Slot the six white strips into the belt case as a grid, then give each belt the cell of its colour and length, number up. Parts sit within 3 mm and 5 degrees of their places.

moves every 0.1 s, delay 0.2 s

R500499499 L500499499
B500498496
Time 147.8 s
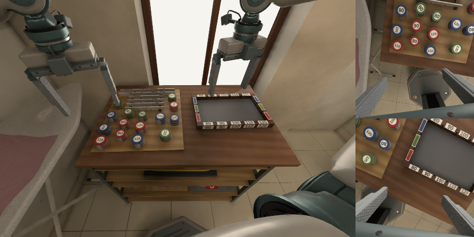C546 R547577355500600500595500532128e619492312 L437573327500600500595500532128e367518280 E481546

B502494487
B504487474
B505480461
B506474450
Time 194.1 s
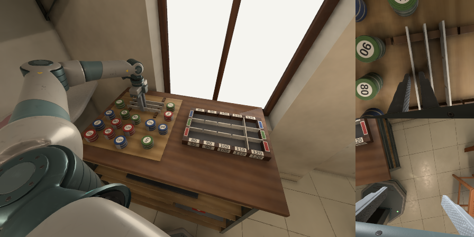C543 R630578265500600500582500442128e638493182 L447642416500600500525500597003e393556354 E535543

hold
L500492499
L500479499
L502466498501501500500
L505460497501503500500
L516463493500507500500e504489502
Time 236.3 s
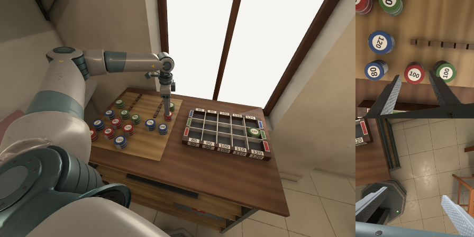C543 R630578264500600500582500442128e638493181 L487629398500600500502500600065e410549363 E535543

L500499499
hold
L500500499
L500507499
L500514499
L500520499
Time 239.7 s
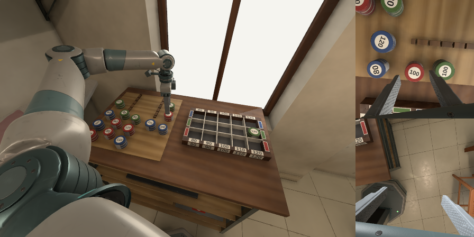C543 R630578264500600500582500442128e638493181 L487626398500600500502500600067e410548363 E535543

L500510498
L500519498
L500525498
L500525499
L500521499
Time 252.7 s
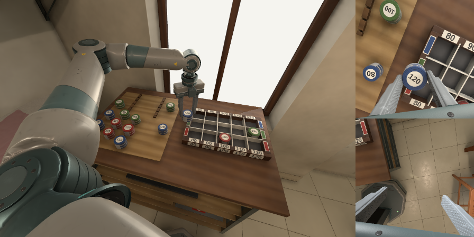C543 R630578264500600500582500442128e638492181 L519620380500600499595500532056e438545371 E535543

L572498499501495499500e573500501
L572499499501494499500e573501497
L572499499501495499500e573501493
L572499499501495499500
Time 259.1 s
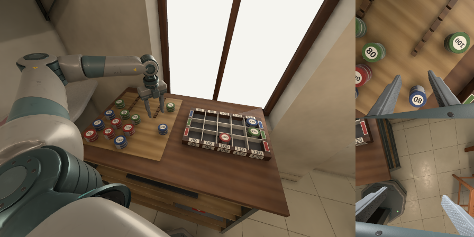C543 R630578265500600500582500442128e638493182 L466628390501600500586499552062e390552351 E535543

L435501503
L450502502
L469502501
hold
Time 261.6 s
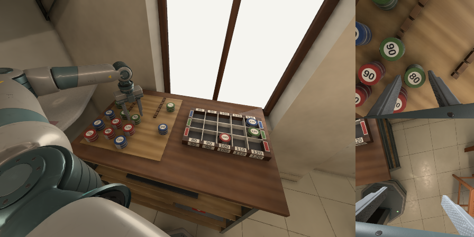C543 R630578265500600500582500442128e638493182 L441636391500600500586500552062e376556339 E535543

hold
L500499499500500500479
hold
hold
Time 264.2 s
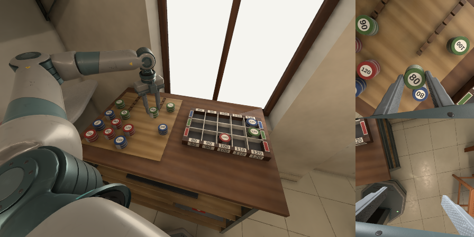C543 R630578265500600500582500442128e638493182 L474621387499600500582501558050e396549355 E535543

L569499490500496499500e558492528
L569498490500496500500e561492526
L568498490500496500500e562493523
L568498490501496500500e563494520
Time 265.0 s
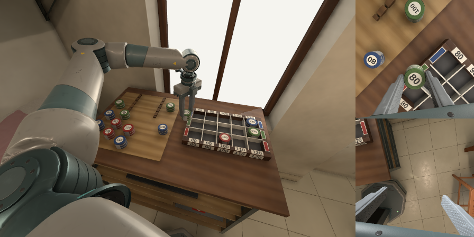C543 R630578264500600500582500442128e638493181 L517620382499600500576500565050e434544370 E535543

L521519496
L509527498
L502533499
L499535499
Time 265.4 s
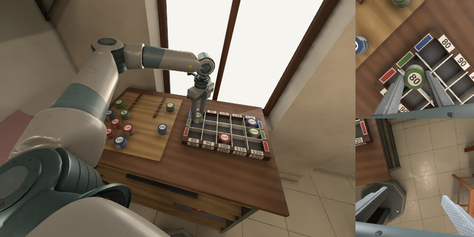C543 R630578264500600500582500442128e638493181 L527627380500600500575500567050e443546372 E535543

L499528500
L499519499
hold
L499503499
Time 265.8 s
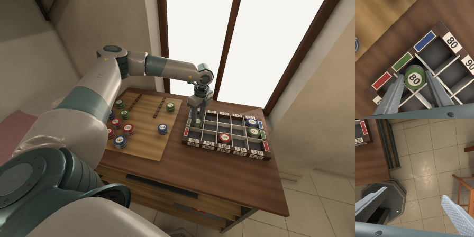C543 R630578264500600500582500442128e638493181 L528635380500600500575500567050e444552372 E535543

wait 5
L499499500
hold
hold
L499499500500500500510
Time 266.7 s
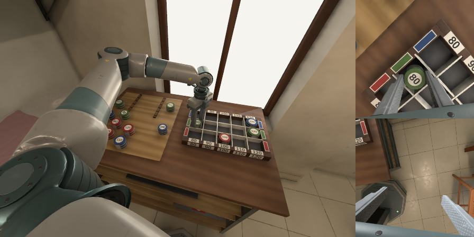C543 R630578264500600500582500442128e638493181 L527636380500600500575500567050e444552372 E535543

L499499500500500500508
hold
L499499499
L499493499
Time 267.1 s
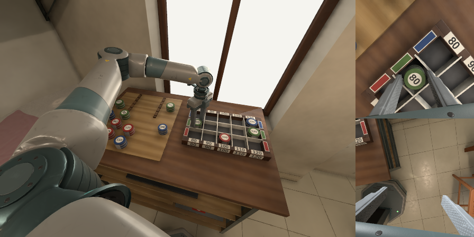C543 R630578264500600500582500442128e638493181 L527636380500600500574500567058e444552372 E535543

L499481499
L492474498500500500504
L478474497e481486497
L461482495500500500504e464489494
L445490494
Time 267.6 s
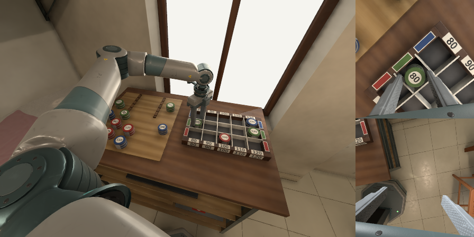C543 R630578264500600500582500442128e637493181 L526631380500600500574500567062e441549372 E535543

L435496493500500500504
L431498492
L430499492
L430499492
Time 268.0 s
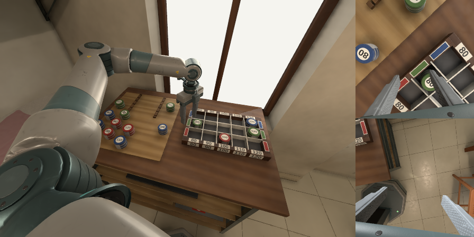C543 R630578264500600500582500442128e638493181 L510628379500600500574499567070e423548368 E535543

L430499492
L429499491
L429499491
L429499491
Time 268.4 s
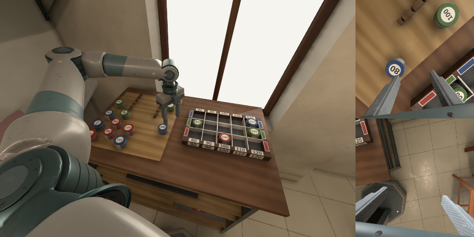C543 R630578264500600500582500442128e638493181 L488628377501600500575499567070e402550359 E535543

L430499492
L430500492
L429500492
L429500492
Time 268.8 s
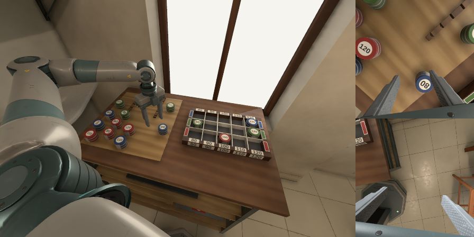C543 R630578265500600500582500442128e638493182 L466628375501600500575499567070e383553345 E535543

L435500492
L444501493
L460502494
L477501496
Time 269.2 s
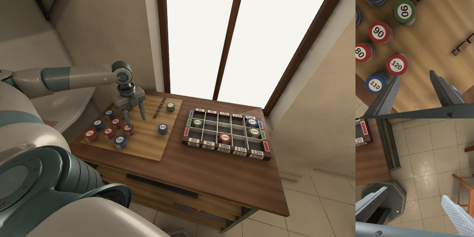C543 R630578265500600500582500442128e638493182 L444628373501600500575499567070e368556330 E535543

L490500498
hold
hold
hold
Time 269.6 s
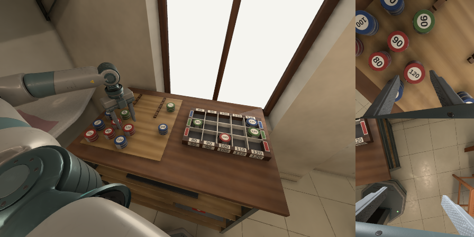C543 R630578265500600500582500442128e638493182 L436629372500600500575500567070e365557325 E535543

L500506499
L500514499
L500520499
L500521499
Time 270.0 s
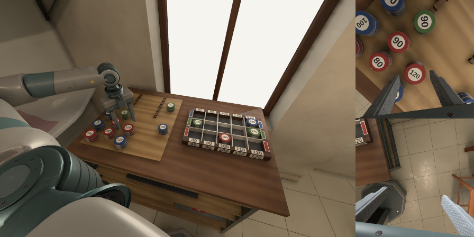C543 R630578265500600500582500442128e638493182 L436630372500600500574500567070e365557325 E535543

L500516499
L500510499
L500505499
hold
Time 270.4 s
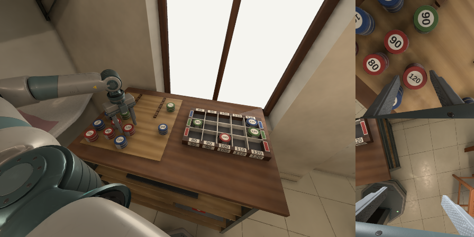C543 R630578265500600500582500442128e638493182 L436636372500600500574500567070e365557326 E535543

hold
hold
L500499499500500500479
hold
hold
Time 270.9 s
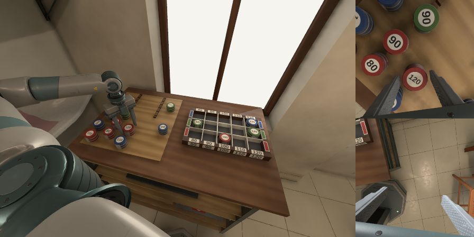C543 R630578265500600500582500442128e638493182 L436637372500600500574500567065e365557326 E535543

hold
L500495498
L500487498
L500476499500500500490e500502498
L500466499e499501498
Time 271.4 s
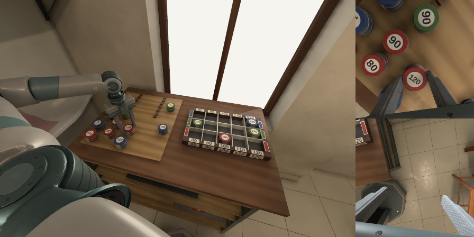C543 R630578265500600500582500442128e638493182 L436637372500600500574500567057e365557326 E535543

L501466499e501501500
L501476499e501501501
hold
hold
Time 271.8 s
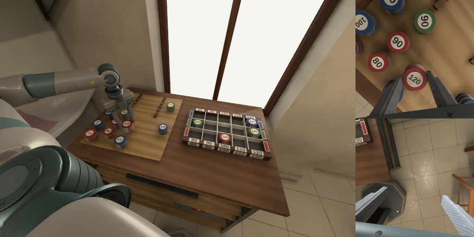C543 R630578265500600500582500442128e638493182 L436627372500600500574500567056e365557325 E535543

hold
hold
hold
hold
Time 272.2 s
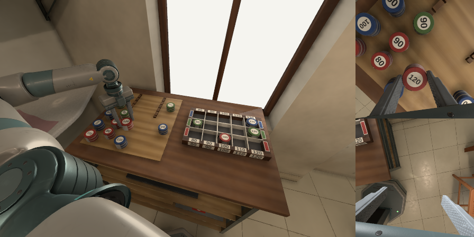C543 R630578265500600500582500442128e638493182 L436626372500600500574500567056e365558325 E535543

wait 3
L501498498
hold
hold
L500499499
hold
hold
L515492496501501500500
L532485494
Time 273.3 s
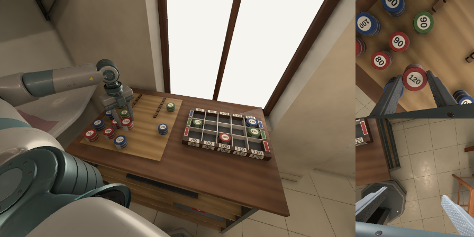C543 R630578265500600500582500442128e638493182 L436626372500600500574500567056e365558325 E535543

L552481491500502500500
L565484489500502500500
L573489487500503500500
L576494486e555483554
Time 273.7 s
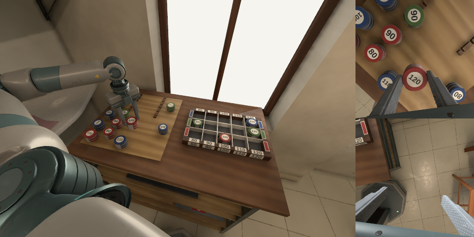C543 R630578265500600500582500442128e638493182 L449621370500600500575500566056e372555335 E535543

L576497486500503499500e559483552
L576498486e565484550
L576498486500502499500e569486547
L576499486500502499500e572487543
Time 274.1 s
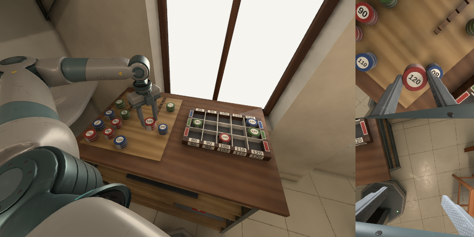C543 R630578265500600500582500442128e638493182 L473621366499600501577500563056e390550351 E535543

L576499486500503499500e574488538
L576499486e578491534
L576498486500503499500e579491529
L576498486e581491524
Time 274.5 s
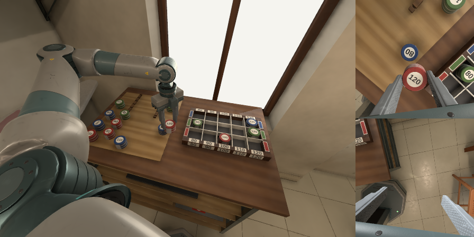C543 R630578265500600500582500442128e638493182 L497620361500600500579500561056e413545364 E535544

L576499486500503499500
L576499487
L576499487500503499500
L576499487
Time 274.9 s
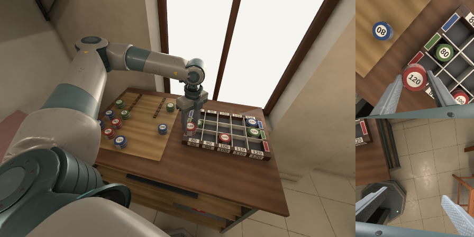C543 R630578264500600500582500442128e638493182 L521620357500600500581500559056e438543371 E535543

L576499486500503499500
L576499487e579499495
L576498487501503499500
L575499487
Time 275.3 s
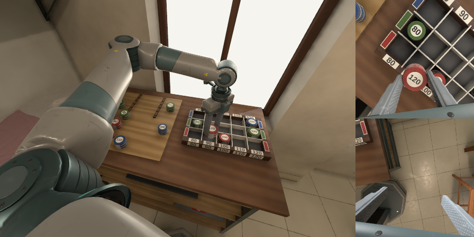C543 R630578264500600500582500442128e637493181 L546620353500600500582501557056e463543372 E535543

L575498487501503499500
L575499487
L575499487500503499500
L572500488
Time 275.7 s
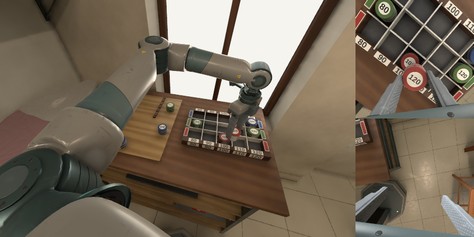C543 R630578264500600500582500442128e637492181 L570620349499600500584501555056e487543367 E535543

L559503490501502499500
L541509494501502499500
L522519497
L508528500
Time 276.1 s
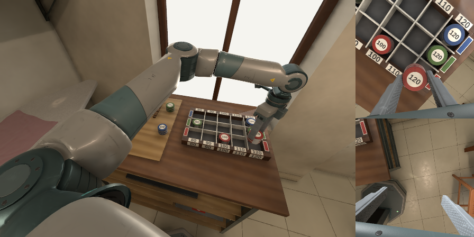C543 R630578264500600500582500442128e637492182 L590621346499600500585501553056e506546358 E535543

L502533500
L499534500
L499527500
L499518500
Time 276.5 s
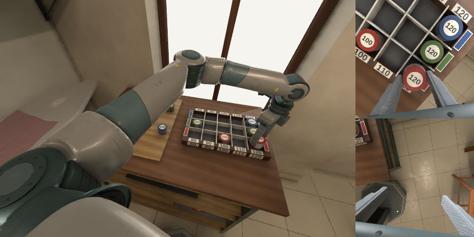C543 R630578264500600500582500442128e637492181 L593631346500600500585500552056e509552357 E535543

L498509499
L498503500
hold
hold
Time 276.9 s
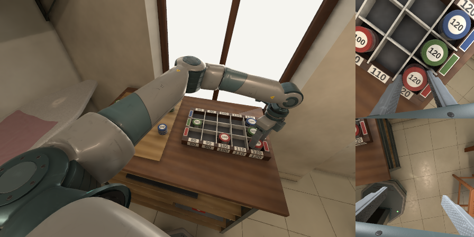C543 R630578264500600500582500442128e637492181 L593636345500600500585500552056e509555357 E535543

hold
hold
L498499500
L497499501
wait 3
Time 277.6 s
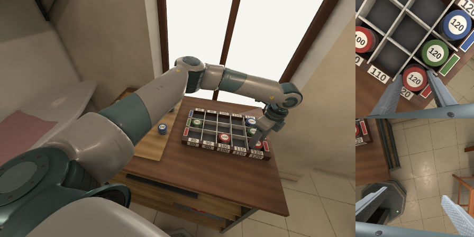C543 R630578264500600500582500442128e637492182 L592636346500600500585500552056e509555357 E535543

hold
L499499499500500500510
L499499499500500500509
hold
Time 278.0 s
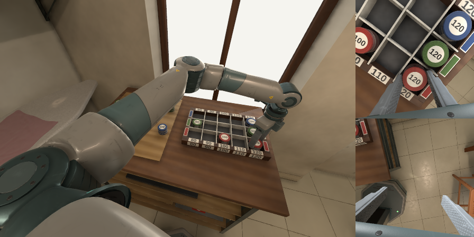C543 R630578264500600500582500442128e637492182 L592636346500600500585500552067e509555358 E535543

hold
L499493500
L498481500
L490473500e492482504
L475474501
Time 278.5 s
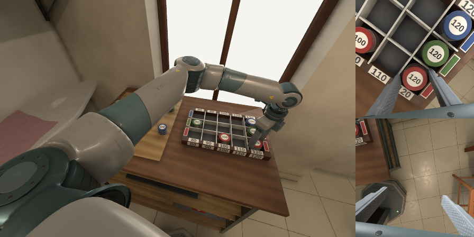C543 R630578264500600500582500442128e637492181 L592635346500600500585500552065e509554357 E535543

L456482501500500500503
L440491502
L429496502
L423499502
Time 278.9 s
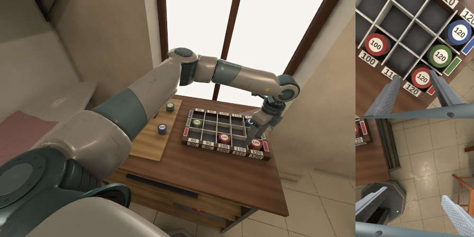C543 R630579264500600500582500442128e637493182 L582628346500600501585499552068e499549363 E535543

L421499501
L421499501500499501500
L421499501e430497513
L421499502e429495509
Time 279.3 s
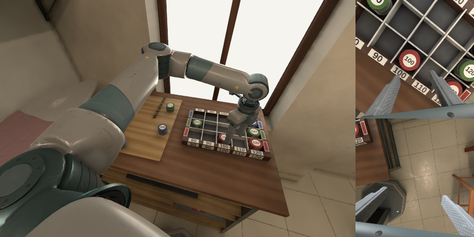C543 R630579264500600500582500442128e637493181 L558628347501600501585499552068e477548370 E535543

L420500502499499501500
L420500502
L421499502
L421499501
